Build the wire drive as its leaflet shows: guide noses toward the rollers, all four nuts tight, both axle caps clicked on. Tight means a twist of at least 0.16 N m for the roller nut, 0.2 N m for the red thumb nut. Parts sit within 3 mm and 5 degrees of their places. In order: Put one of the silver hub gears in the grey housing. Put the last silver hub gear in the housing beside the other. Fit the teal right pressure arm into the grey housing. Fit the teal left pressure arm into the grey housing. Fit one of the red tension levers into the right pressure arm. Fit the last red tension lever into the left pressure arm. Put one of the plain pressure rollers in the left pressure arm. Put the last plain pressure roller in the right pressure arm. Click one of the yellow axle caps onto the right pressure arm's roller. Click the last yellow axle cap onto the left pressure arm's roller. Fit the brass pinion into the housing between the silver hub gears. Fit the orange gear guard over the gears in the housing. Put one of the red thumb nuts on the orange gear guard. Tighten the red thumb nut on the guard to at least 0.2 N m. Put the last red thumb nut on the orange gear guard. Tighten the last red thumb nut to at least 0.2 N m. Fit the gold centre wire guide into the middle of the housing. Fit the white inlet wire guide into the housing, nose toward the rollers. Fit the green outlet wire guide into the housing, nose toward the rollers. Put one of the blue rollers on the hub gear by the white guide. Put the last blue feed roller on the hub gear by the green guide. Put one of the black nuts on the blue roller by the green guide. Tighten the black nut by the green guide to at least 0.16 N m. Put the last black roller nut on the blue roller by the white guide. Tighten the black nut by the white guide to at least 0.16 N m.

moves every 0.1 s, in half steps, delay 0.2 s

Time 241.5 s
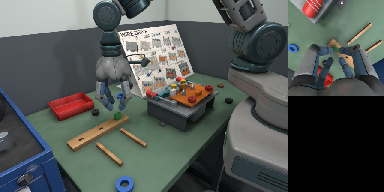C527 R478573378500600500433500426031t500475657i525500658m500525658r475500657e541476384

R500530500
R500524500t500504500i495500500m500494500r504500500
R500514500
R500506500t500505500i494500500m500494500r504500500
Rt500505500i494500500m500494500r504500500
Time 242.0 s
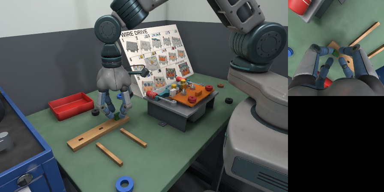C527 R477581377500600500432500427029t500476657i524500658m500524658r476500657e539478384

Rt500505500i494500500m500494500r504500500
Rt500499500i494500500m500499499r504500500
Ri494500500r505500501
Ri497500499r505500500
Ri500500499r505500500
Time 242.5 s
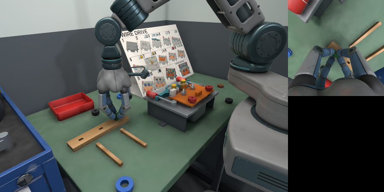C527 R477581377500600500432500427019t500480658i515500658m500518659r482500657e539478384

Rr506500500
R500490500t500503499i495500498m500496498r504500498
R500476500t500507497i488500495m500490496r509500495
R507458502500508500500t500508497i486500494m500489495r510500494e521488503
R518444509500522500500r510500494e535482507
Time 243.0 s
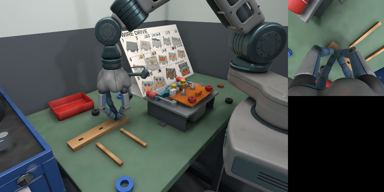C527 R477581377500600500432500427020t500479658i515500658m500519657r487500658e539478384

R534430516500544500500t500506497i488500494
R551420523499564498500i487500494m500489495r511500494
R562428527499580498500t500507496i486500492m500487493r512500493
R568448531499590498500t500508496i484500491m500486493r513500492
R571466532500592497500t500509496r514500492
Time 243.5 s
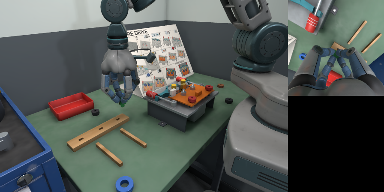C527 R485563381499600500411499455017t500481657i513500658m500517657r488500657e554469387

R572476533500592497500i484500491
R571478532499594498500
R571478532500594500500
R571480532500594497500
R571480532500592497500
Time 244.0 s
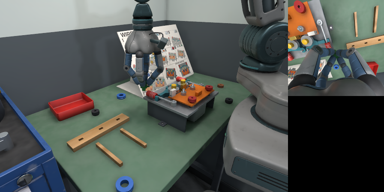C527 R502556388499600500404500528017t500481657i512500658m500517657r488500657e569464389

R570480533499592498500
R572478533500594500500m499486493r513500493
R571478532500594500500
R571480532500592500500t500508496m499486492
R570488533499592498500i483500490m499485492
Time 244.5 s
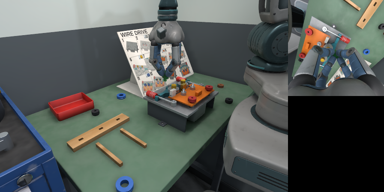C527 R520550397500600500457500590017t500481657i512500658m500517657r488500657e588461390

R571500532500594497500m499486492
R567516530500590497500m499486493
R562534527500582500500m499486493
R548542523500564500500m498486493
R534534516500544500500m498486492r512500493
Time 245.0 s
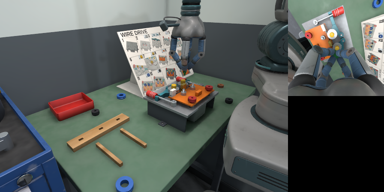C527 R539549405500600500537500593017t500481656i512500657m500517657r488500657e604460388

R518522509502524499500m498486492
Rm498486492
Rm498486493
Rm498486493
R500500500500500500500m498486493r512500494
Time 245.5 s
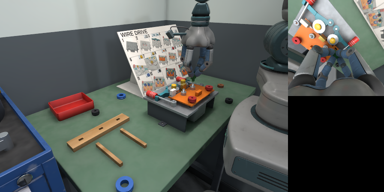C527 R546556408500600500568500574017t500481656i512500657m500517656r488500657e608460387

Rm498486493
Rm498486493
Rm498486493
Rm497486493
Rm497486493
R500504500m497485493
R500510500500502500500i483500490m497485493
R500514500m497485493
R500514500m497485493
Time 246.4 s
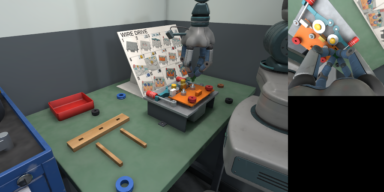C527 R546557408501600500568499574017t500481656i512500657m500517657r487500657e607460387

R500512500m497485492
R500510500m497485492
R500512500m497485492
R500512500t499508497m497485492
Rt499508497m497485492
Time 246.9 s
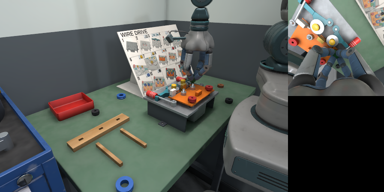C527 R546560408501600500568499573017t500481656i512500657m500517657r487500657e605460388

R500502500t499508497m497485492
Rt499508496m497485492
Rt499508496m497485492
Rt499508496m497485492
R500502500m497485492
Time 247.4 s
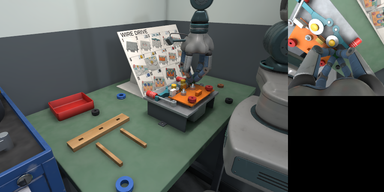C527 R546562408501600500568499573017t500481657i512500657m500517657r487500657e605460388

R500504500m497485492
R500504500t500504498i491500495m498492496r506500497
Rt500500501i501500500m500499500r499500500
Rt500498500i502500500m500502500r498500500
Rt500496500i504500500m500504500r496500500
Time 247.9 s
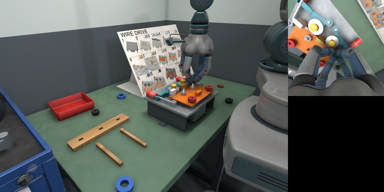C527 R546562408500600500568499573018t500480657i513500658m500517657r487500657e605460388

hold
hold
Rt500501500i506500500r494500500
Rm500501500
R500488500i505500500m500501500
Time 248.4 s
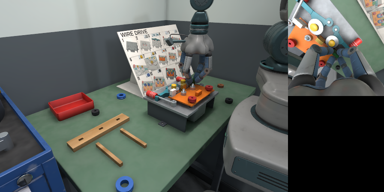C527 R546562408501600500568499573026t500477657i518500658m500521657r482500657e605460388

R500476497
R497472487
R495474478m500501500
R492478475
R493484477
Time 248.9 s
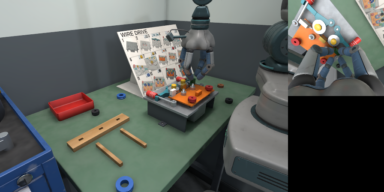C527 R546557406500600500568499573025t500478657i523500658m500522657r478500657e608460387

R497492484
hold
R500500500
R500500500498500501500
hold
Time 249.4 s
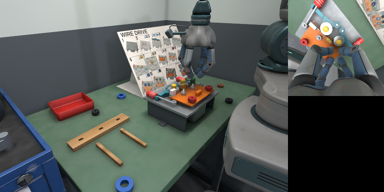C527 R545555403500600500568499573026t500478657i523500658m500523657r478500657e609460387

hold
hold
Rt500496502i505500502m500503502r494500502
Rt500479506i527500506m500520506r477500506
Rt500456506i557500504m500546506r432500501
Rt500441500i579500490m500559500r411500484
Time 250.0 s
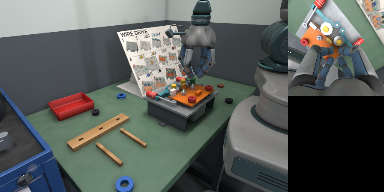C527 R545555403500600500568500573027t500477657i523500658m500523658r477500657e609460387

Rt500453495i574500477m500553494r425500477
Rt500471493i543500482m500533493
Rt500488496
Ri511500491r492500493
Ri509500492r495500496
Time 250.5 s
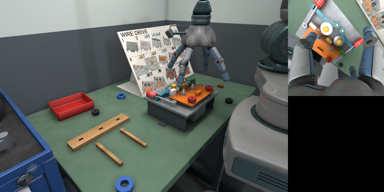C527 R545555403500600500568500573158t500412659i612500648m500588659r384500645e609460387

R496498495500496500500t500512500m500488500
R491498489500488500500m500488500
R484498474500474500500t500511500m500489500
R475496458500456500500t500511500m500490500
R465494443500440500500t500512500m500489500
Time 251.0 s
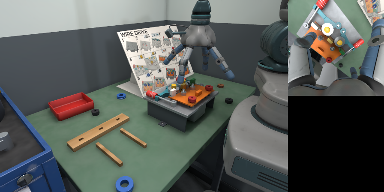C527 R544555402500600500566500575149t500417658i623500638m500585658r376500638e609460387

R456492432500430500500t500511500m500489500
R453492425500424500500t500511500m500490500
R450494422500420500500t500511500m500489500
R450500422500420500500t500511500m500489500
R451508423500420500500t500511500m500489500
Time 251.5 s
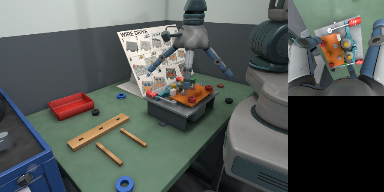C527 R534553385500600500510500599115t500435658i624500638m500569658r376500638e599460390

R453514422500420500500t500512500m500489500
R453522422497420500500t500512500m500489500
R451526423497420500500t500512500m500488500
R451530423498422501500t500513500m500488500
R453530422501422502500t500506500m500487500
